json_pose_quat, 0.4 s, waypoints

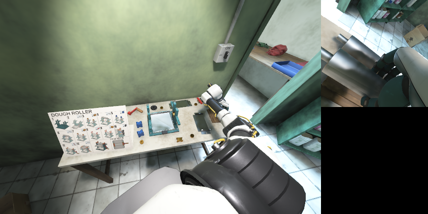R 272 -738 86, -1 1 -100, -50 -87 0, 41, tips 16 19 124, 20 75 126, 4 75 125, -13 75 121, -27 70 109. Base. Head -34 47. Camera 57 -54 720, 56 -38 -73, -56 -83 0
{"arm": {"position": [0.272, -0.738, 0.086], "rotation": [0.002, -0.966, 0.258, 0.004], "gripper": 0.041, "thumb": [0.016, 0.019, 0.124], "index": [0.020, 0.075, 0.126], "middle": [0.004, 0.075, 0.125], "ring": [-0.013, 0.075, 0.121], "little": [-0.027, 0.070, 0.109]}, "base": [0.000, 0.000, 0.000], "head": [-0.594, 0.820]}

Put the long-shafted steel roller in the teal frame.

{"arm": {"position": [0.313, -0.700, 0.160], "rotation": [0.006, -0.989, 0.149, 0.016], "gripper": 0.027, "thumb": [0.015, 0.051, 0.114], "index": [0.020, 0.056, 0.120], "middle": [0.004, 0.064, 0.122], "ring": [-0.012, 0.071, 0.121], "little": [-0.027, 0.069, 0.109]}, "head": [-0.592, 0.819]}
